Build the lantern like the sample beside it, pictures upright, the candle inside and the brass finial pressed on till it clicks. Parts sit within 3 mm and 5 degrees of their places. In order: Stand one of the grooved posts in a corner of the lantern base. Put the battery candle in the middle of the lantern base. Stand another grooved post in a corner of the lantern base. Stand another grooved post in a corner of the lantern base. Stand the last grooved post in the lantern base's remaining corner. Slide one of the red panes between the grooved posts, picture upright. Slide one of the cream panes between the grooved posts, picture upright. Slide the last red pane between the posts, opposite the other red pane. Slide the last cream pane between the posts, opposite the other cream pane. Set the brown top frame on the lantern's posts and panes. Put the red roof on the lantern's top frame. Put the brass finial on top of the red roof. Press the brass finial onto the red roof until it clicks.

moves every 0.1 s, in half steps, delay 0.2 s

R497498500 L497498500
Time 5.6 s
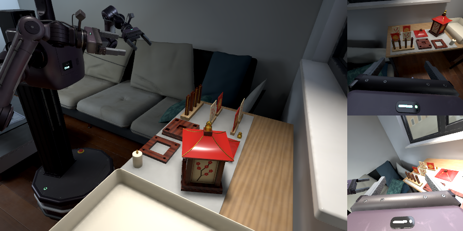C530 R453541464586518547540533414110e368582389 L462562559571553453440510421110e389574640

hold
L499500499
L501500496
L503502491
L503504489e510494498
L504506487500502500500e511496497
L508508486e507492498
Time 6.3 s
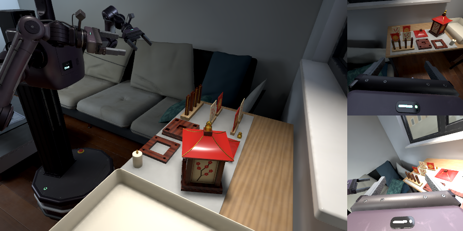C530 R453541464586518547540533414110e368582389 L463562559571553453440510421110e389573640

L508510483500502503500e507486501
L508512483e508484500
L510514481501500501500e511486500
L512518481e513488498
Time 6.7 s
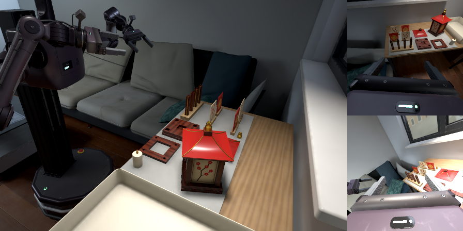C530 R453541464586518547540533414110e368582389 L465565555570554452439510422110e391572640

L514518483501498501500e511482500
L512522484500498503500e510482498
L514524486500496503500e507482501
L514528488500494503500e506478500
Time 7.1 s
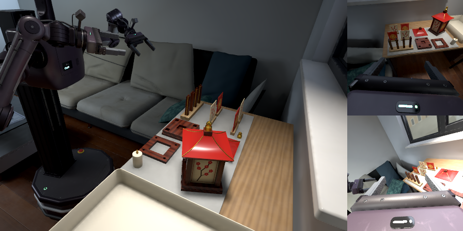C530 R453541464586518547540533414110e368582389 L468569551569555453439510421110e394569640

L515530493503494503500e504474501
L516534498501492504500e503480503
R497500500 L516536504500490503500e497478500
L516538510501490504500e496476504
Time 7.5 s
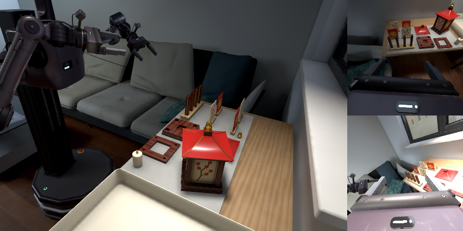C530 R453541464586518547540533414110e368582389 L472575548569557456442509419110e395564640

L516540515501488504500e497478503
L515540522500484503500e493482502
L513542529500484503500e492484503
L513542535501482504500e489482503
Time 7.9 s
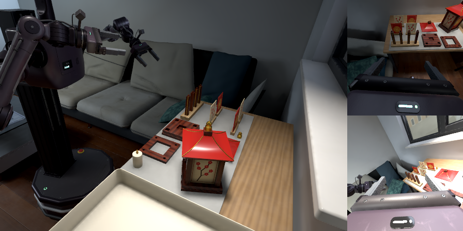C530 R453541464586518547540533414110e367582389 L476583550571560462448508415110e395559640

Re499500501 L512544539500480503500e489486503
L511542544500480503500e485490505
L509546551499478504500e482494505
L505548552499478504500e482492505
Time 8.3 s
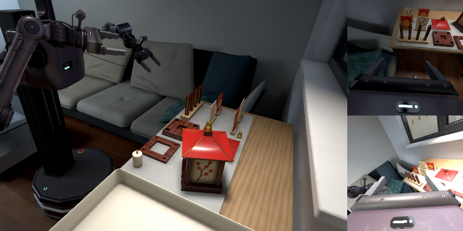C530 R453541464586518547540533414110e368582389 L480593557573562472460507409110e392555641

L501544551499478504500e485498505
L498540551497478503500e485496505
L495538551499478501500e485498505
L492538551500478503500e484502502
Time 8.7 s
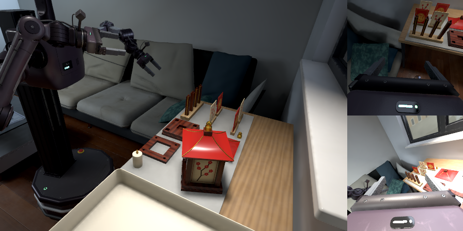C530 R453541464586518547540533414110e368582389 L482602568575564484475505403110e387553642

L492534548497480503500e483502503
L491532547497480503500e484500502
L489528543499482501500e486506503
L488526536499484501500e487508502
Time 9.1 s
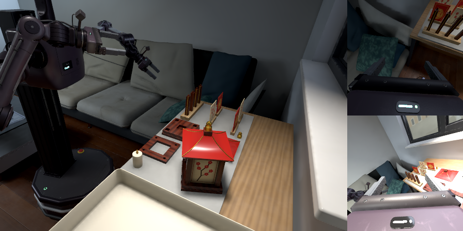C530 R453541464586518547540533414110e368582389 L481611579576565495491503400110e383552642

L489524531499486501500e492502500
L489522528499488501500e490504502
L488518524499488501500
L490512519499490501500
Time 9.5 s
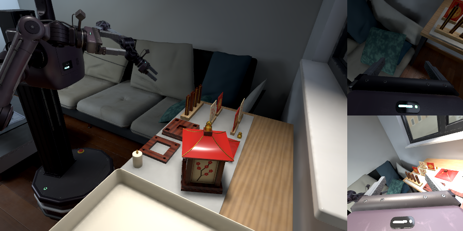C530 R453541464586518547540533414110e368582389 L479617587575566504504501400110e379553643

L490512513499494501500
L494506509500496500500
L496502504500498500500
hold
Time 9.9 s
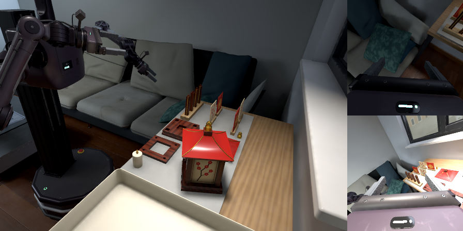C530 R453541464586518547540533414110e368582389 L477621591574567508511500401110e378553643

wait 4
L497496500
hold
hold
hold
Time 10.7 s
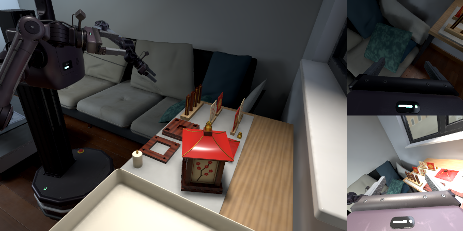C530 R453541464586518547540533414110e368582389 L477621592574567509512500401110e377553643

R497518497 L497498500500500500460
R496540496497500500500e482540510 L497498500500500500460
R494568492496498501500e472574526 L499498499500500500460
R493590490496498501500e468608550
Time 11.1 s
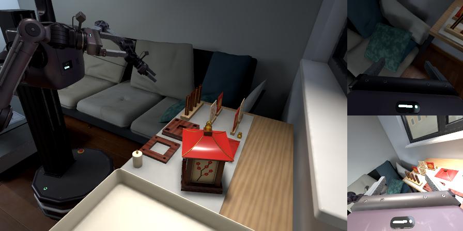C530 R453544464586519547540532414110e367584389 L477621592574567509512500401110e377552643

R493588490496498501500e496630585 L499500499500500500460
R493574490496498501500e526628614 L497498500500500500460
R493568493e522604621 L499498501500500500462
R490580493494498503500e483586609
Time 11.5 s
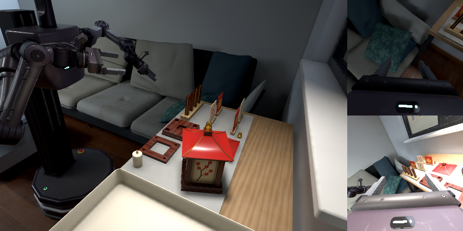C530 R452562462585521548541530414110e362606400 L477621592574567509512500401068e377553643

R486596489494498503500e426560579
R483604486494498503500e378534546
R480604483494498503500e359506519 L497498497
R480604483494498503500e369490518
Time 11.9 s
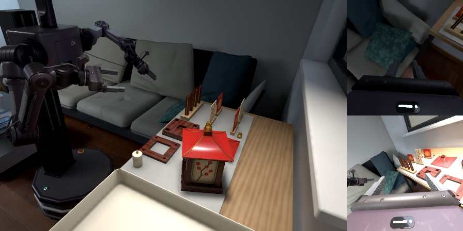C530 R450581460584524548542528413110e357625424 L477621592573567509512500401037e377553643

R480604483493498502500
R477604483493498502500
R474604483494498503500
R471602484494498503500
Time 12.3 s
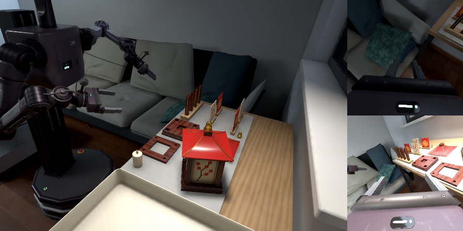C530 R446604457583528548543524413110e330626430 L477621592573567509512500401037e377553643

R467602482492496503500
R464600482492496503500e460486530
R463600481494498503500e465488527
R460598481494498503500e468486519
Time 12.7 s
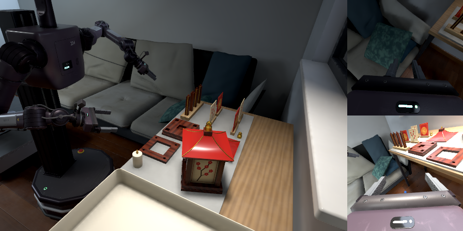C530 R439627453581532549544521413110e316623440 L477621592573567509512500401037e377553643

R457596481492496503500e472484512
R453594480492496503500e476484507
R452594478493498504500e479486502
R447592477493498504500e482486499
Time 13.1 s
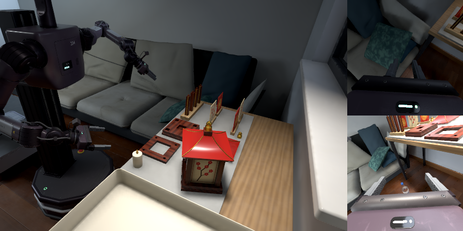C530 R431648449579536549546517413110e309620445 L477621592573567509512500401037e377553643

R444588477492496503500e480482486
R442586477492496503500e475468459
R439586477493498504500e472456440
R435582476493498504500e478452434
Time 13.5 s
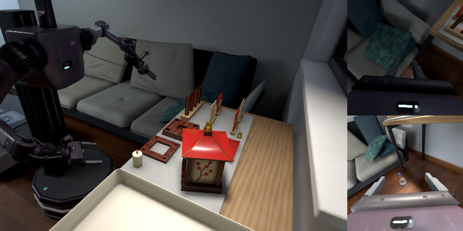C530 R419668444577541549548513413110e304616444 L477621592573567509512500401037e378553643

R432580476492496503500e488456438
R426576476492496503500e496456435
R423574476493498504500e502458435
R422570474493498504500e508466443
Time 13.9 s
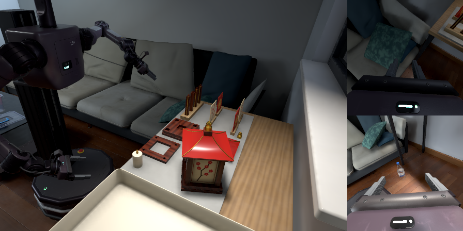C530 R405686439575545548550509414110e299607430 L477621592573567509512500401037e378553643

R419566475492496503500e513474455
R418562473492496503500e515482464 L497498500
R415558473492498503500e515488473
R412554473493498502500e517494477
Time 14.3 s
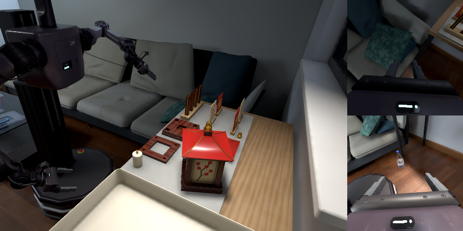C530 R387702434573550547552506415110e301599418 L477621592573567509512500401037e378553643

R409552473494496503500e518500481
R408548475493496504500e517504486
R408544475492498503500e514508491
R425534480494498503500e513510498
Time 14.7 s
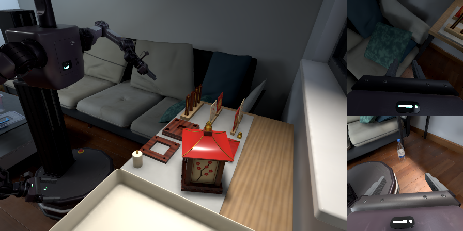C530 R368714428570554546554503416110e305598413 L477621592573567509512500401037e378553643

R449522484496498501500e510510501
R473510493
R490504499499500501500
hold
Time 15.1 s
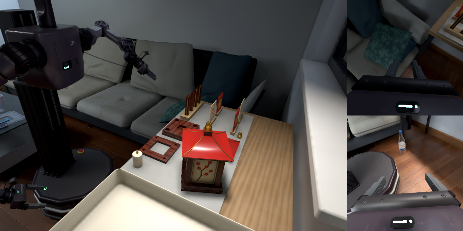C530 R353720424569557545555500416110e307600412 L477621592574567509512500401037e378553643

hold
hold
R500492500e500492500 L499490501e497496500
R500476500e500476500 L499476501e497480500
R499460501e499460499 L499460499e500464500
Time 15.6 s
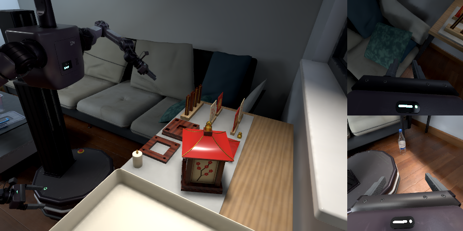C530 R353720424569557545555500416110e307600412 L477621592573567509512500401037e378553643

R499452501e497452497 L499452499e500458500
R500448500e496448496 L497448500e497458500
R500452500e497452497 L499452501e497458500
R499460501e501462501 L500460500e500458500
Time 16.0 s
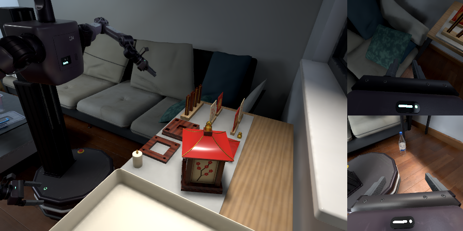C530 R353713424568557545555500416110e307592411 L477613592574567509512500401037e377547643

R499476501e507476507 L500474500e503462500
hold
hold
hold
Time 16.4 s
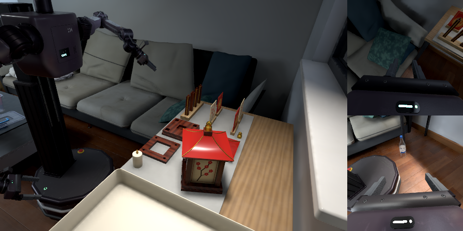C530 R353704424568557545555500416110e307584412 L477604592574567509512500401037e377538643

R499498499
R499498499
B501501498
B503506490
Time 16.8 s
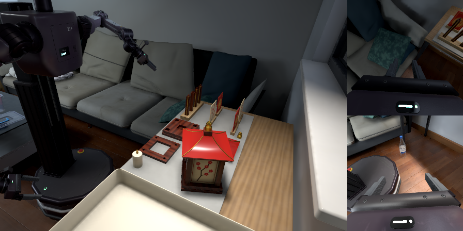C530 R353704424569557545555500416110e308584412 L477604592573567509512500401037e377537643

B507515476
B511523462
B515530451
B518536441
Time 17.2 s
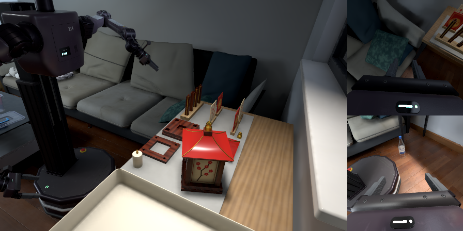C530 R351704426571557542551500414110e306584416 L483604588574567505507500400037e384537644

B521541433
B523543429
L500500500 B524544427
B523543427
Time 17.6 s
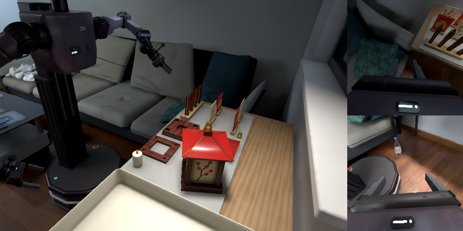C530 R346704441577557528534500406110e300584437 L506604576574567491488500401037e416537648

B522541430
B520537436
B517533445
B513526456
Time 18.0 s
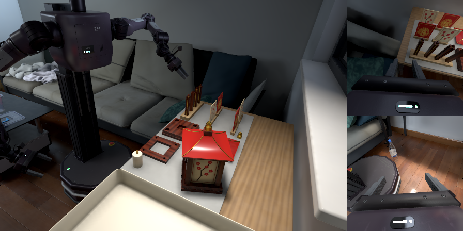C530 R344704458581557510512500401110e298584464 L530604555570567476467500406037e458537645

B509519468
B505511482
hold
hold
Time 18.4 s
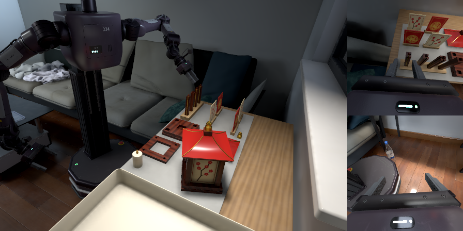C530 R345704468582558500500500400110e300584482 L541605541566567467456500410037e484537638

hold
hold
hold
L510514493500502500500
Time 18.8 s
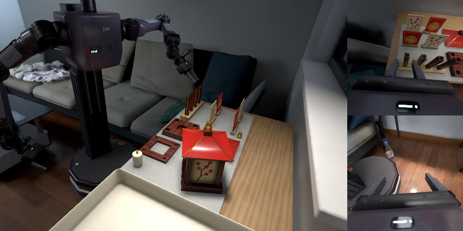C530 R344704468582557500500500400110e300584483 L540604541566567467455500410037e485537638

L515526484
L522532480500502500500
L528532480
L528530483
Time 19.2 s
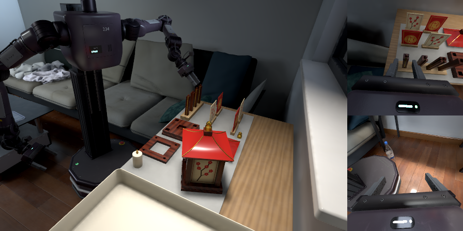C530 R345704468582557500500500400110e300584483 L542607539566567467455500411037e488538636

L522524488
L513512496
L503502500
hold
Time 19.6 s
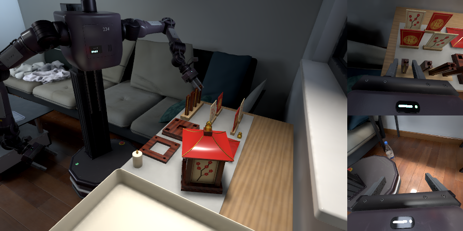C530 R345704468582557500500500400110e300584483 L549615535566567466454500411037e493541632

L499498501499500499462
hold
hold
hold
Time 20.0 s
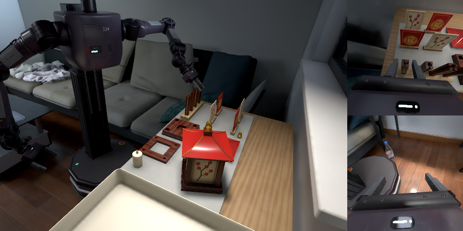C530 R345704468582557500500500400110e300584483 L549615535566567466454500411037e493541632

hold
hold
hold
hold
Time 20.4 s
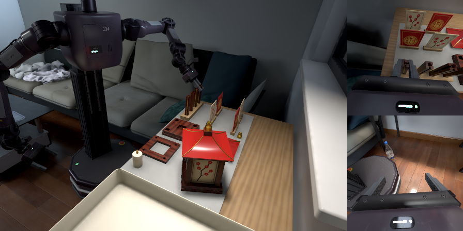C530 R345704468582557500500500400110e300584483 L549615535566567466454500411017e493541632

L497496500
L499478501
L499456501
L499430501
L499408501
L497394500501502501500
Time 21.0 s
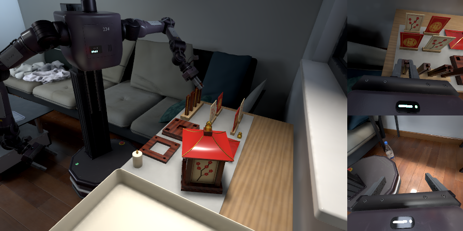C530 R345704468582557500500500400110e300584483 L549610535566567466454500411017e492540632

L497390494501504501500
L494394480500510500500
L491402463500516500500
L486426445500526500500
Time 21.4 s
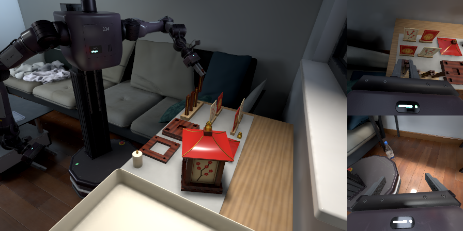C530 R345704468582557500500500400110e300584483 L549588534565567465452500412017e492540633

L483450431500534500500
L480474423500536500500
L480490423499538499500
L480502423499538499500
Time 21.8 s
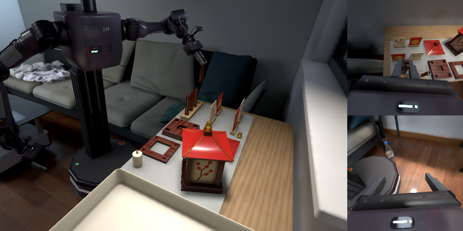C530 R345704468582557500500500400110e300584483 L546572523557567454437500422017e498541626

L477506423497538500500
L475512423499538501500e525504466
L476516424500538500500e526504461
L478518425499538499500
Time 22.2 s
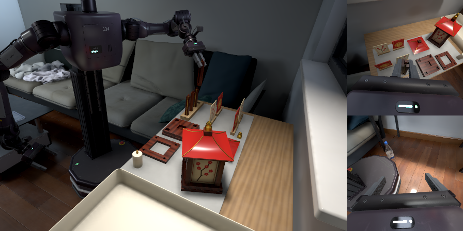C530 R345704468582557500500500400110e300584483 L542571507544567441420500440017e504543619

L476524427499538499500
L476528427500538500500
L476532427500538500500
L476536427500538500500
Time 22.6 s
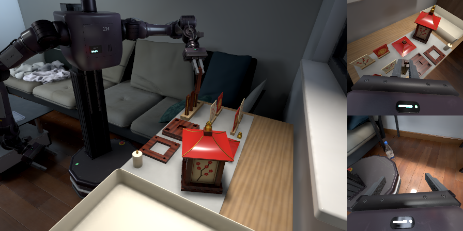C530 R345704468582557500500500400110e300584483 L537576488523567429405500469017e509545609

L476540427499538501500
L476544430499538501500
L476550430499538499500
L476552430499538499500e510506415
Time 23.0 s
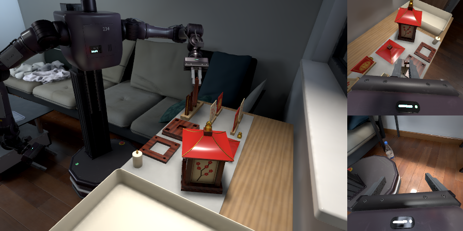C530 R345704468582557500500500400110e300584483 L532585471501567426400499498017e514549595

L478554431500536500500e503502411
L479550435500536500500e496504404
L479548441499532499500
L484536456499524499500
